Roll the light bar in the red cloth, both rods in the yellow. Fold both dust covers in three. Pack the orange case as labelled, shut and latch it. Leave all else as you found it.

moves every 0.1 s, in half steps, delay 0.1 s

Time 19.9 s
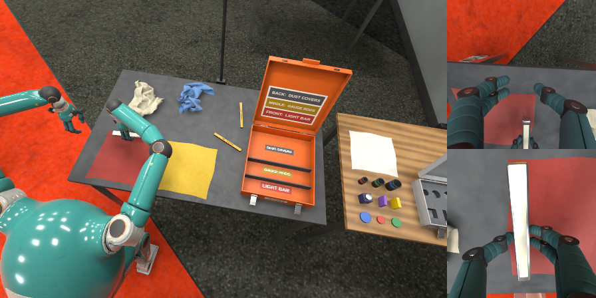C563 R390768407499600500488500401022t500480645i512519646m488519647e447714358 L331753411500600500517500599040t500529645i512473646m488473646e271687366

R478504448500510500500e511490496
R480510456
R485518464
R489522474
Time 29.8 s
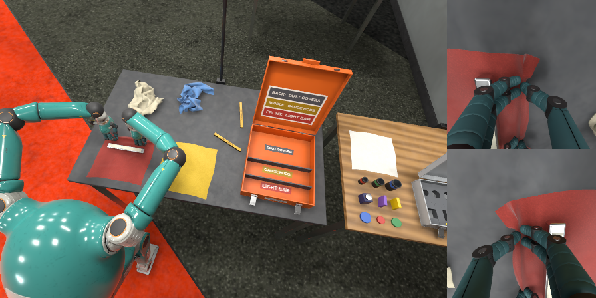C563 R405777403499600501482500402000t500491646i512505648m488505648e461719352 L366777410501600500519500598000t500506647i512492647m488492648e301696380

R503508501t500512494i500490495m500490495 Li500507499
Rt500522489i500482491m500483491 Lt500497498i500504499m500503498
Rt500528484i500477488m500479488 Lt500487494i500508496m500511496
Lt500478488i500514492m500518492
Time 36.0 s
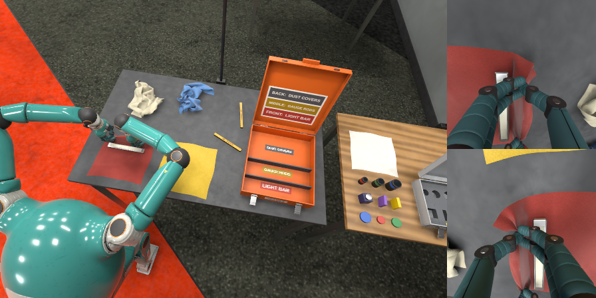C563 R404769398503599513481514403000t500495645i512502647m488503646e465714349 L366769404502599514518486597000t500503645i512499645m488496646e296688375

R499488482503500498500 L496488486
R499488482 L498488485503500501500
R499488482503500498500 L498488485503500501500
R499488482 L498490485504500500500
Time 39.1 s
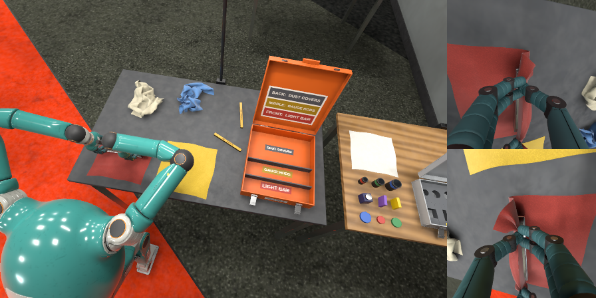C563 R401764379505597525482526405000t500495645i512502647m488503646e470708344 L363764386504597525518475595000t500503645i512499645m488497646e289684372

hold
hold
hold
hold
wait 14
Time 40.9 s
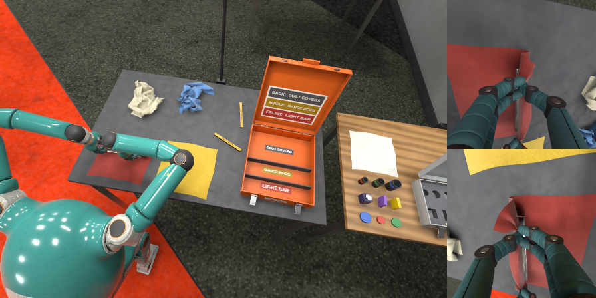C563 R401764379505597525482526405000t500495645i512502647m488503646e470708344 L363764386504597525518475595000t500503645i512499645m488497646e289684372

hold
hold
hold
hold
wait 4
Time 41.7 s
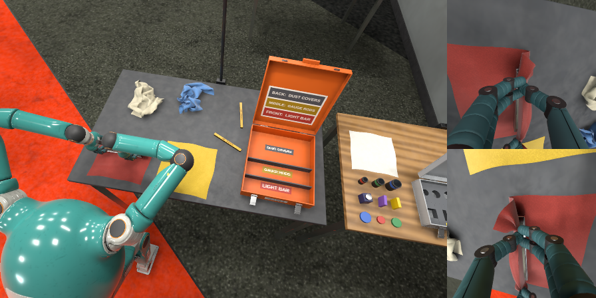C563 R401764379505597525482526405000t500495645i512502647m488503646e470708344 L363764386504597525518475595000t500503645i512499645m488497646e289684372

hold
hold
hold
hold
hold
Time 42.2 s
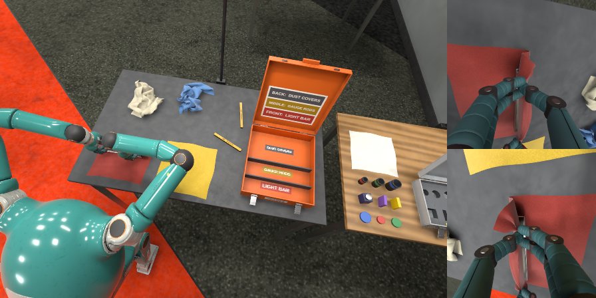C563 R401764379505597525482526405000t500495645i512502647m488503646e470708344 L363764386504597525518475595000t500503645i512499645m488497646e289684372

hold
hold
hold
hold
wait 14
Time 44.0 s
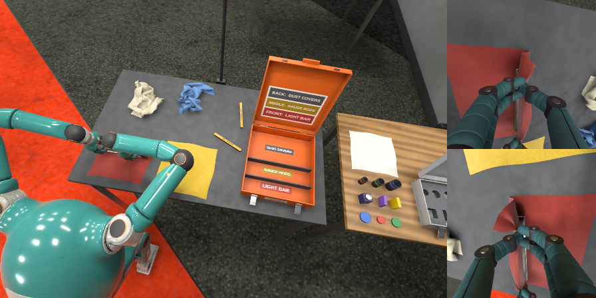C563 R401764379505597525482526405000t500495645i512502647m488503646e470708344 L363764386504597525518475595000t500503645i512499645m488497646e289684372

hold
hold
R498504492504500500500 L498504492503500498500
R496506486507500500500 L498508485508500498500
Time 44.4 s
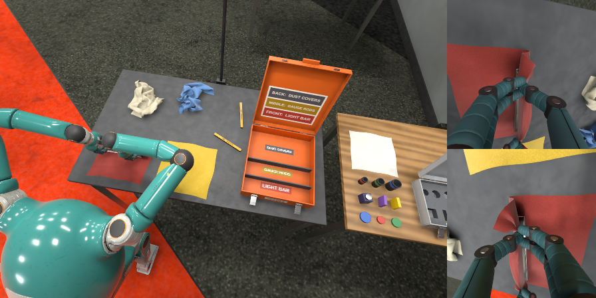C563 R400764378505596526482527405000t500495645i512502647m488503646e470708344 L363764386504596526518474595000t500503645i512499645m488497646e289684372

R496508481507500500500 L498508480508500498500
R496510481507500500500 L499508479508500498500
R495510484509500499500 L499510482508500498500
R495510484508500498500 L500510484509500499500
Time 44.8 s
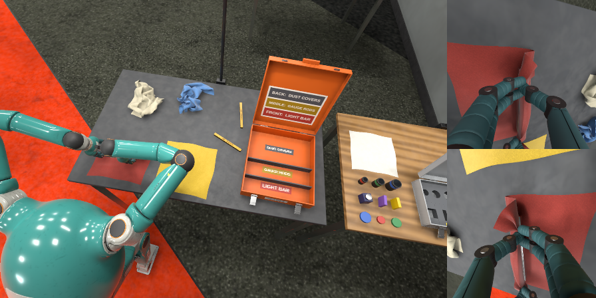C563 R399766375505595532482532407000t500495645i512502647m488503646e470709344 L362766382506595532518468593000t500503645i512499645m488497646e290683371

R496510486508500498500 L501510486507500500500
R498512489509500499500 L499512487506500499500
R498514492507500500500 L499514491508500498500t500481487
R498514492506500499500 L498516492508500498500
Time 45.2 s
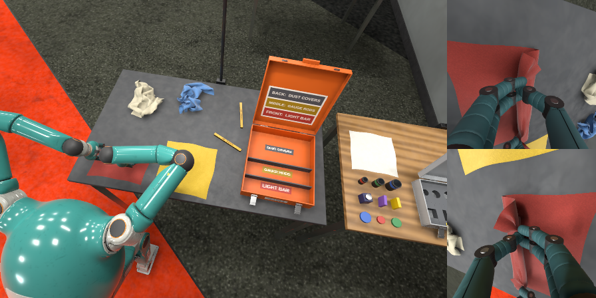C563 R399768372506593537482538409000t500495645i512502647m488503646e470710344 L362768379507593537517462591000t500498643i512501644m488503643e292683372

R499514494508500498500 L499516494507500500500
R499516494508500498500 L500516496507500500500
R499518498 L501518497
R500520500 L499520498e508504505
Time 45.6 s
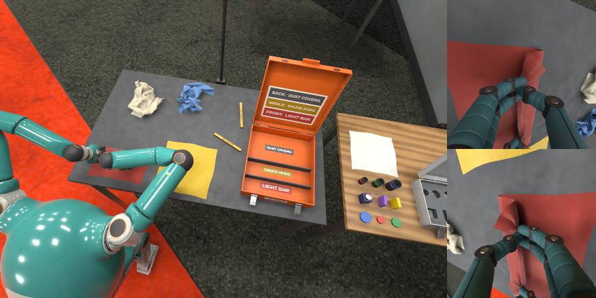C563 R398771371507591542483542411000t500495645i512502647m488503646e469711345 L362771378507591541517458589000t500498643i512501644m488503643e294684373

R501522502 L498522501
R501520502 L501520502
R500512500
L500504500
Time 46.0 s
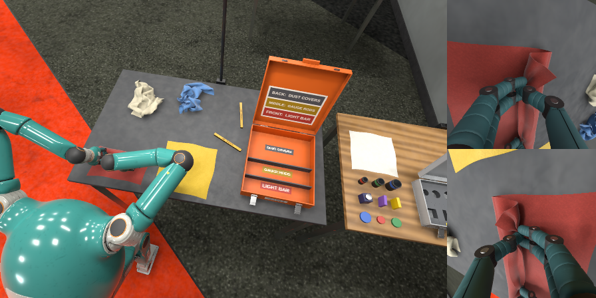C563 R399776372507591542483542411000t500495645i512502647m488503646e469714346 L362776378507591541517458589000t500498643i512500644m488503643e296686374

hold
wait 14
Rt500521487i500482489m500482490 Lt500484489i500512493m500510494
Rt500509494i500494495m500494495 Lt500497496i500501498m500499499
Rt500493499i500509499m500509499 Lt500514502i500487502m500484503
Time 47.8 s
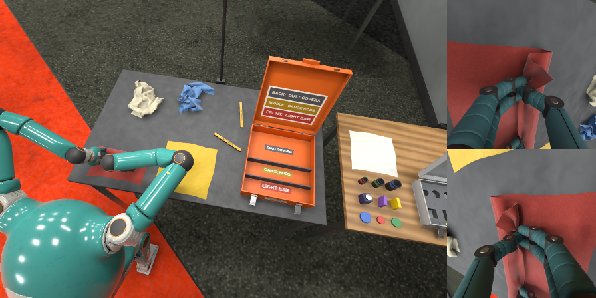C563 R399776371507591542483542411000t500495645i512503647m488503646e469714346 L362776378507591541517458589000t500498643i512500644m488503643e296686374

Rt500486501i500516500m500516500 Lt500520503i500482502m500482503
Rt500484502i500516501m500516501 Lt500520504m500480504
Rt500489502i500511501m500511501 Li500488502
Rt500495501i500504501m500504501
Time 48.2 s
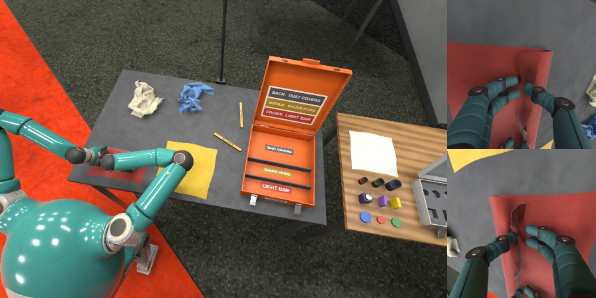C563 R399776371507591542483542411020t500481645i512518647m488518646e469714346 L362776378507591541517458589016t500517645i512483646m488485646e296686374

Rt500499500
Ri500499500
Rm500499500 Lt500501500
hold
hold
Lt500502500m500499500
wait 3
R499488503494500501500 L501488502494498501500
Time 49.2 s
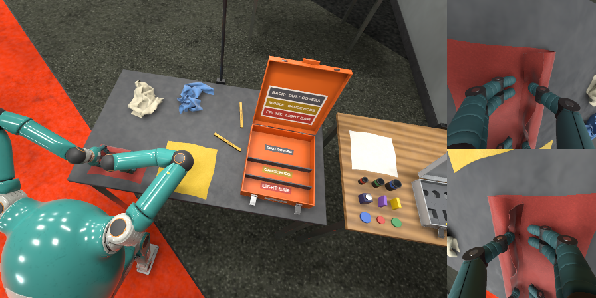C563 R399776371507591542483542411022t500480645i512518647m488519647e469714346 L362776378507591541517458589021t500520645i512482646m488482646e296686374

R499476503488500503500 L500474504488498503500
R500470504485500502500 L501470506485500502500t500500501
R501472506483500503500 L501472506483500503500t500499500
R503476512479500503500e505480492 L502474511479500503500
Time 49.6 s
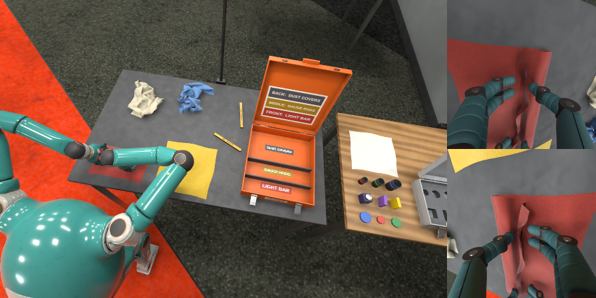C563 R398772372506594535482535408022t500480645i512518647m488519647e470712345 L362772379506594535517465592022t500521646i512482646m488482646e293684373

R503478517474500504500e501488497 L503476517474500504500
R504478519473500505500e497492499 L502478520473500505500
R502480520471500506500e495500503 L503480521473500505500e500508504
R503478521471500506500 L503480521473500505500e506506506
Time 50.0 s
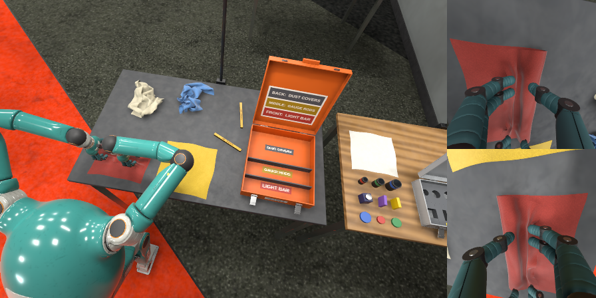C563 R399767375503598518481518403022t500480645i512518647m488519647e470709344 L363767382503598518518482597021t500520645i512482646m488482646e290685373

R502482520474498507500 L505482520474500504500
R502490511 L503492512482500501500
R500496504496500500500
hold
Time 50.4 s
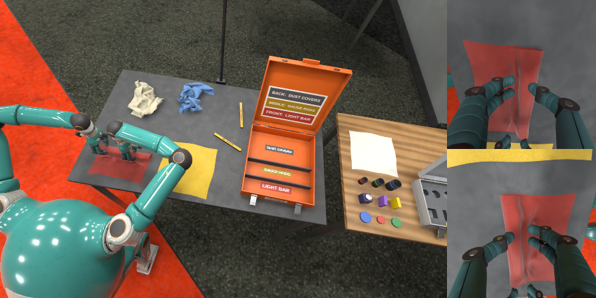C563 R400763378499600501482500402022t500480645i512518647m488519647e468710346 L364763385500600500518500598021t500520645i512482646m488482646e291687374

hold
hold
hold
hold
R501508509t500492501i500509500m500509500 L501506506t500509500i500491500m500491500
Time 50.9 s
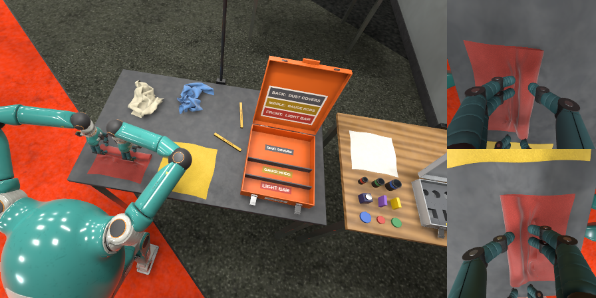C563 R400763378500600500481500402022t500480645i512518647m488519647e468710346 L363763385500600500518500598021t500520645i512482646m488482646e291687374

R500516516t500483501i500517500m500517500 L504514514500502500500t500517500i500483500m500483500
R501520518t500482500i500518500m500518500 L505520516t500518500i500482500m500482500
R500520516 L504520514i500487500
R500520512 L502520508
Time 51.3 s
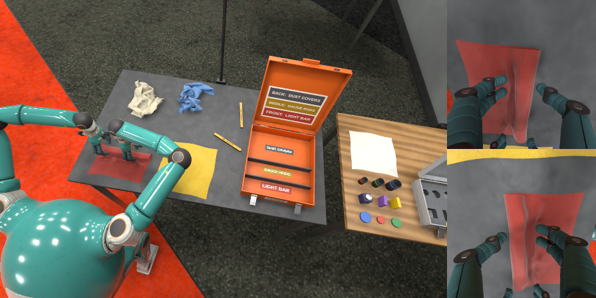C563 R400766381500600500481500402053t500464646i512534647m488534647e467711347 L364766388500600500519500598052t500536646i512466647m488466646e292689375

R499520505 L502522503
R498522501 L501522502
R499524498 L500522500
R501522497 L501522497
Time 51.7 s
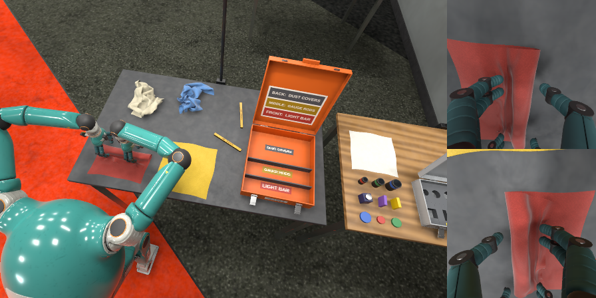C563 R400771382500600500482500402060t500461645i512537647m488537647e467714348 L364771388500600500519500598060t500539645i512462647m488463646e293691376

R501518497 L500520496
R500514496 L500514496
R499510494 L499510494
R498506492 L499506491
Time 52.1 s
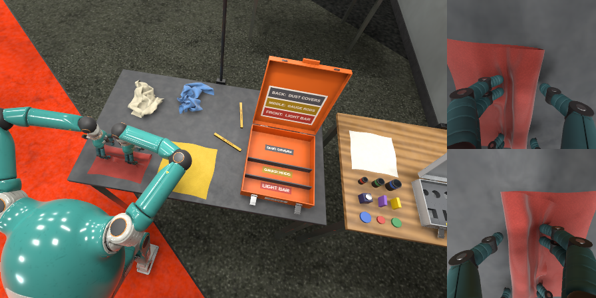C563 R399775381500600500482500402060t500461645i512537647m488537647e467716348 L364775387500600500519500598060t500539645i512462647m488462646e294693377

R499504491499502498500 L499504491
hold
R499500498500500500500 L499500498
hold
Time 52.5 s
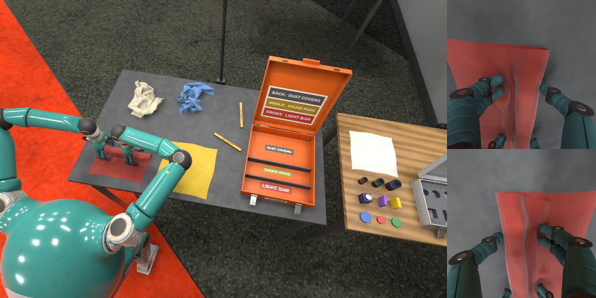C563 R399775380500600500481500402060t500461645i512537647m488537647e467716348 L364775386500600500519500598060t500539645i512462647m488462646e293693377

hold
R500500496 L500500496
R499500491 L500500493
R498496489 L499496491
R498490489 L499490491
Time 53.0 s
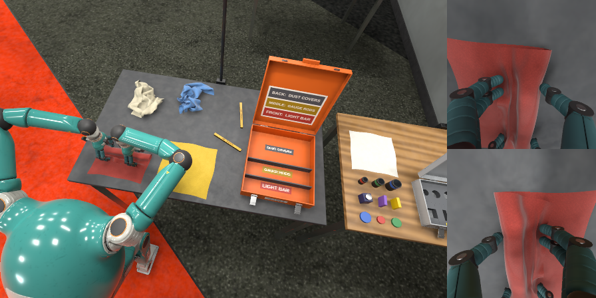C563 R399775379500600500481500402060t500461645i512537647m488537647e468716348 L364775385500600500519500598060t500539645i512462647m488462646e293693377

R498488489 L497488490
R498490489e501486497 L498490489
R498492489 L498490489
R498492489 L498492489
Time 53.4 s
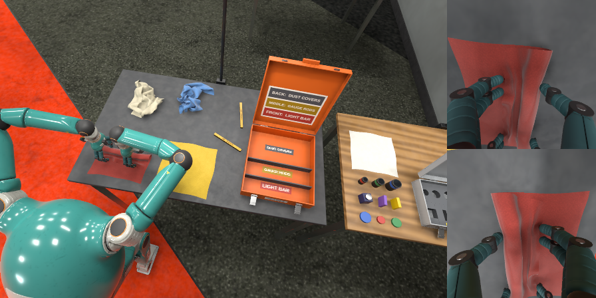C563 R399773377500600500481500402060t500460645i512537647m488537647e468715347 L364773383500600500519500598060t500539645i512462647m488462646e292691377

R498492489 L498494489
R498492489 L497494488
R498494489 L497494488
R497496488 L499494487
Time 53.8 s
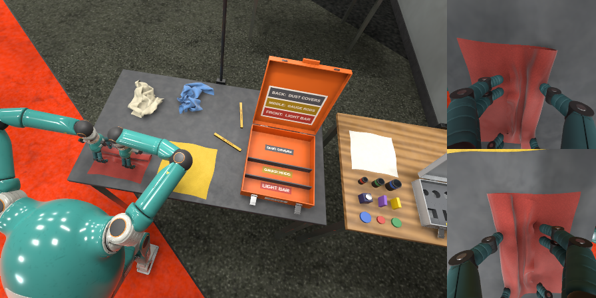C563 R398772374500600500481500402060t500460645i512537647m488537647e468713347 L363772381500600500519500598060t500539645i512462647m488462646e292690376

R497498488 L499496487
R497498488 L497498488
R497498488 L498498489
R498500489 L498500489e504492495
